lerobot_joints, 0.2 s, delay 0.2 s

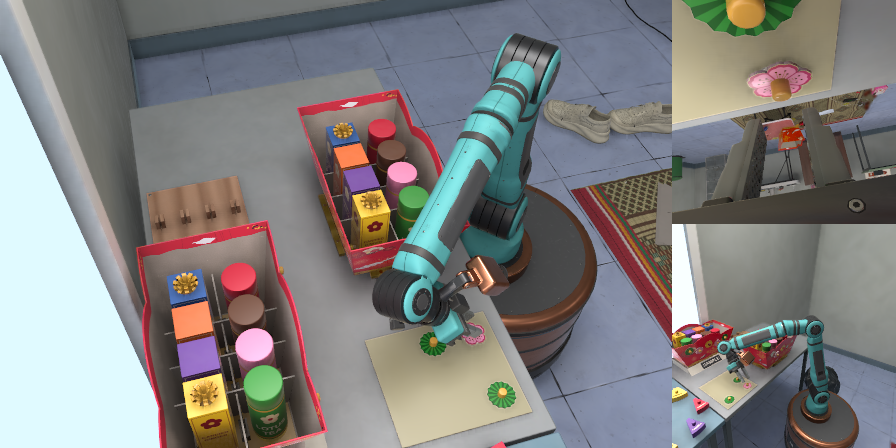R joints -24 9 99 30 104 -137, 534 329 45, -65 24 -72, -34 -94 0, 29. Base. Camera 1160 734 1188, -38 -51 -77, -81 59 1
{"j1.pos": -24.0, "j2.pos": 9.2, "j3.pos": 99.3, "j4.pos": 29.8, "j5.pos": 104.1, "j6.pos": -137.1, "grip.pos": 27, "forward.pos": 0.0, "left.pos": 0.0, "turn_left.pos": 0.0}

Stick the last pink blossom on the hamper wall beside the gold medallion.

{"j1.pos": -24.4, "j2.pos": 9.1, "j3.pos": 100.9, "j4.pos": 29.8, "j5.pos": 102.7, "j6.pos": -137.5, "grip.pos": 22, "forward.pos": 0.1, "left.pos": 0.0, "turn_left.pos": 0.0}
